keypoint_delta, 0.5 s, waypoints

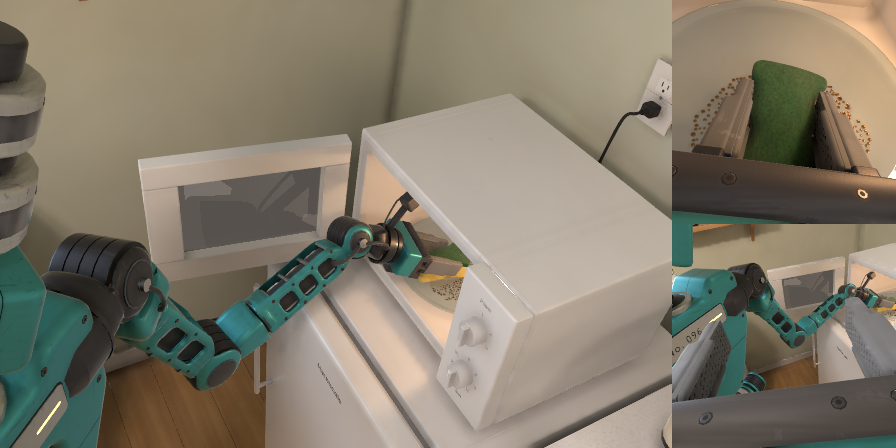R -34 485 185, -18 7 98, 98 -5 18, 94. L 260 865 910, 86 42 28, 31 0 -95, 49. Camera 1794, 5 66 75, 100 -7 0

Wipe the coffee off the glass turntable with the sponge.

R501500501500500500500501500 L484504512499501506501501497
